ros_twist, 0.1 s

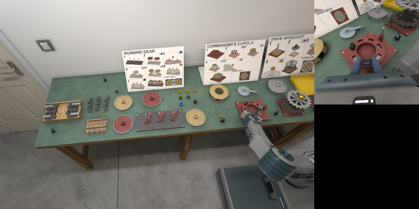R 182 -381 54, -47 -61 -64, -79 61 1, 30. Base. Camera 816 170 1127, -2 -53 -84, -100 8 -3

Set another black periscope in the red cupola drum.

twist: {linear: {x: 0.018, y: 0.010, z: 0.100}, angular: {x: 0.03, y: -0.03, z: 0.04}}
gripper: {position: 0.036}
cmd_vel: {linear: {x: 0.000, y: 0.000}, angular: {z: 0.00}}
